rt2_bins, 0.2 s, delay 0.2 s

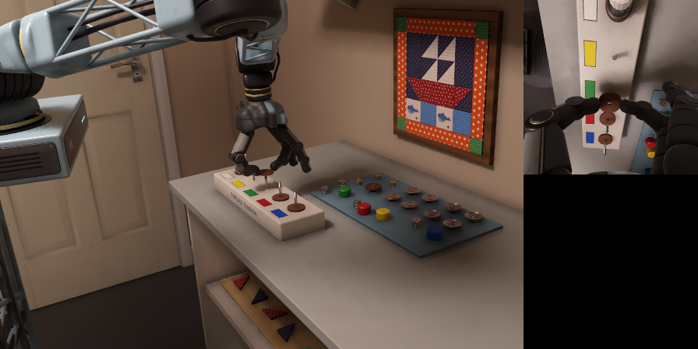R 563 157 90, 0 0 -100, 95 30 0, 30, tips 0 -29 158, 30 95 176, 0 24 161, -30 95 176. Base. Camera 351 -1066 541, 15 93 -35, 98 -19 -8

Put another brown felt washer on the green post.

0 128 128 127 128 128 128 229 128 128 128 128 128 128 128 128 128 128 128 128 128 128 128
